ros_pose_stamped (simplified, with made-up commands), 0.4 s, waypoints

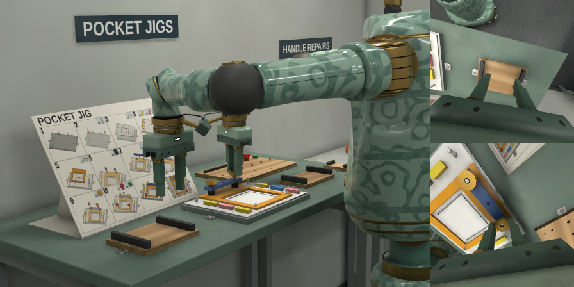R 468 -147 72, 0 0 -100, 73 -68 0, 28. L 487 264 126, 0 0 -100, 35 94 0, 50. Base. Camera -39 1518 479, 31 -93 -19, -95 -32 -2
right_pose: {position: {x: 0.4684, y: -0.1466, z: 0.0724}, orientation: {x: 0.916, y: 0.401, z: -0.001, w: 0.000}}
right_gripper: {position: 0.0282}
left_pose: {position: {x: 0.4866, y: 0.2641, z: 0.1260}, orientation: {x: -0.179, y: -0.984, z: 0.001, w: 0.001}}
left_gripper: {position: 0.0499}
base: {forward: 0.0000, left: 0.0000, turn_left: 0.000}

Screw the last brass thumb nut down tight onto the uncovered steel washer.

right_pose: {position: {x: 0.4679, y: -0.1467, z: 0.0708}, orientation: {x: 0.998, y: -0.059, z: 0.000, w: -0.001}}
right_gripper: {position: 0.0007}
left_pose: {position: {x: 0.4868, y: 0.2639, z: 0.1260}, orientation: {x: -0.179, y: -0.984, z: 0.001, w: 0.001}}
base: {forward: -0.0001, left: 0.0000, turn_left: 0.000}
